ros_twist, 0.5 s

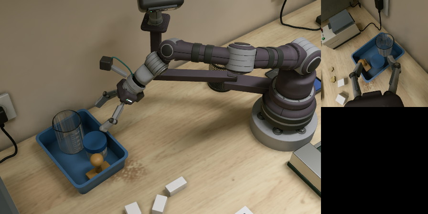R 169 -436 146, 30 -64 -70, -90 -43 0, 65. Camera 813 -163 951, -65 -13 -75, -19 98 -1

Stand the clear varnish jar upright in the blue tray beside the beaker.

twist: {linear: {x: -0.001, y: 0.000, z: 0.008}, angular: {x: 0.00, y: 0.00, z: 0.00}}
gripper: {position: 0.065}
